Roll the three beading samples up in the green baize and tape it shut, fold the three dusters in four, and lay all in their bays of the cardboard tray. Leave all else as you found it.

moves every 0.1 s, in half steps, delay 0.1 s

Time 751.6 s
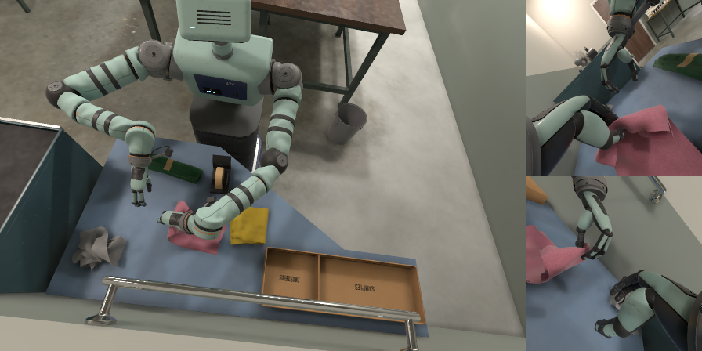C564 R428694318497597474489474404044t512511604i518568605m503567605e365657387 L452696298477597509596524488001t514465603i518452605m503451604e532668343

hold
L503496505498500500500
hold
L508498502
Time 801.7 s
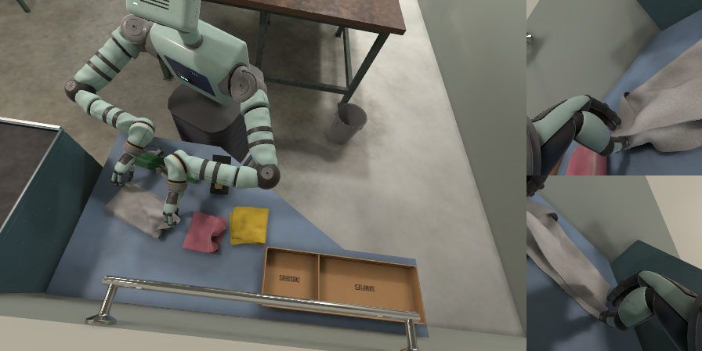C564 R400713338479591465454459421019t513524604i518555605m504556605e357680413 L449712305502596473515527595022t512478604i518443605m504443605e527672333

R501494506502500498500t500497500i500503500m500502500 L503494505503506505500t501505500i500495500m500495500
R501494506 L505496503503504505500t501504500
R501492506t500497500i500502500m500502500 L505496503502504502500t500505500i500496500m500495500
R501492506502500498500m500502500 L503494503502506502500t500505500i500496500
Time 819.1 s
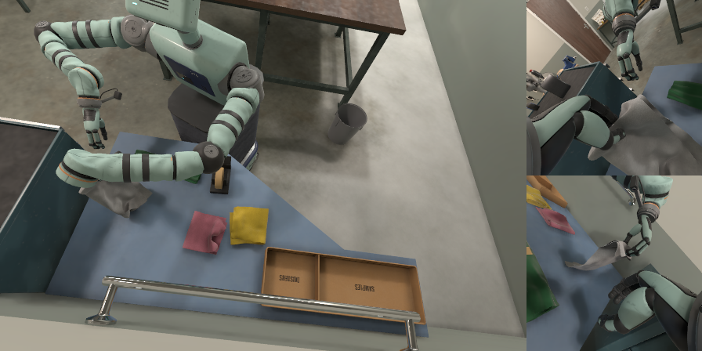C564 R385688365501597474506474404030t513518604i518561605m503561605e332658453 L398673324505600498587495451001t514465603i517451604m504452604e481647333

L501452504m500504499
L502466502
L503482503i500508497
L503492503
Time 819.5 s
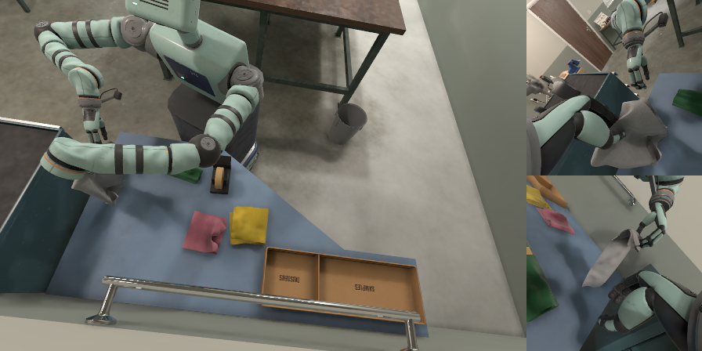C564 R385688365501597474506474404030t513518604i518561605m503561605e332658453 L397663324504600499587496451001t514465603i517451604m503452604e479641334

hold
Lt500488495
hold
hold
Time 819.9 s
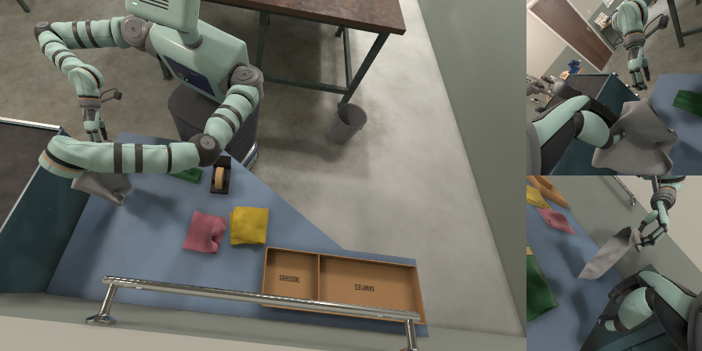C564 R384688365501597474506474404030t513518604i518561605m503561605e332658453 L397663324504600499587496451001t515465603i518451604m503452605e479641334

hold
L504498501
hold
hold
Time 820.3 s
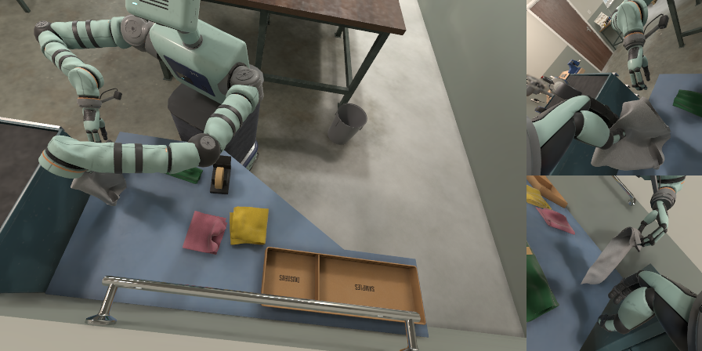C564 R384688365501597474506474404030t513518604i518561605m503561605e332658453 L397663324504600499587496451001t515465603i518451604m503452605e480641334

hold
hold
hold
hold
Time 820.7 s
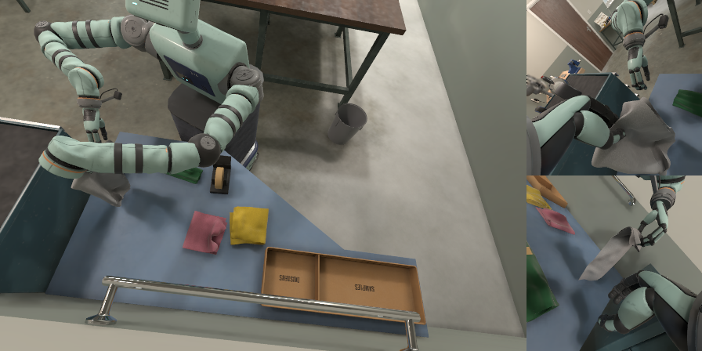C564 R384688365501597474506474404030t513518604i518561605m503561605e332658453 L397663324504600499587496451001t515465603i518451604m503452605e480641334

hold
hold
hold
hold
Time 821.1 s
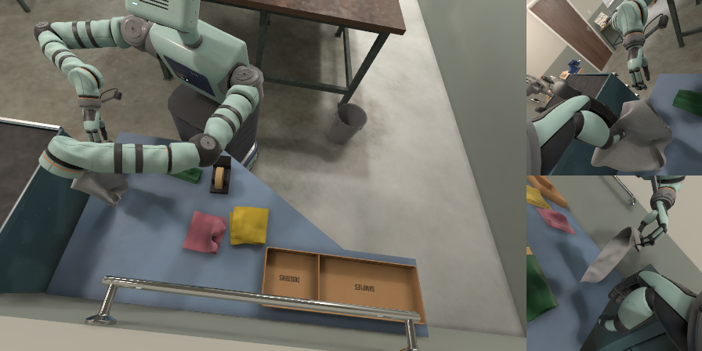C564 R384688365501597474506474404030t513518604i518561605m503561605e332658453 L397663324504600499587496451001t515465603i518451604m503452605e480641334

hold
hold
hold
hold
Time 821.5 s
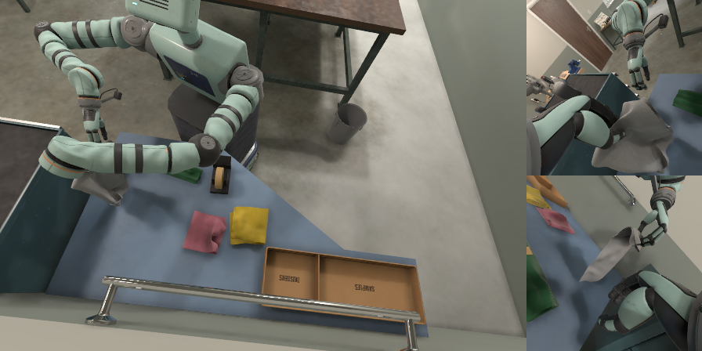C564 R384688365501597474506474404030t513518604i518561605m503561605e332658453 L397663324504600499587496451001t515465603i518451604m503452605e480641334

hold
hold
hold
hold
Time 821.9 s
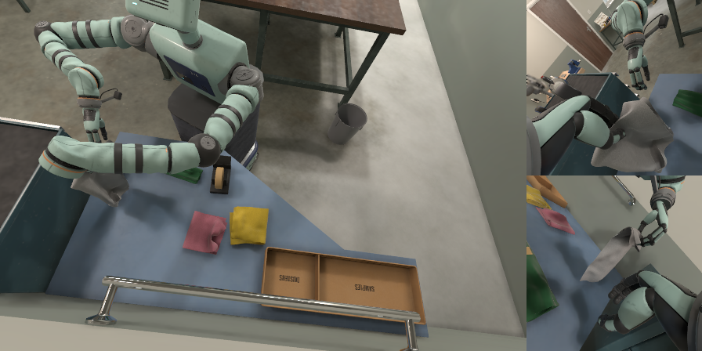C564 R384688365501597474506474404030t513518604i518561605m503561605e332658453 L397663324504600499587496451001t515465603i518451604m503452605e480641334

hold
hold
hold
hold
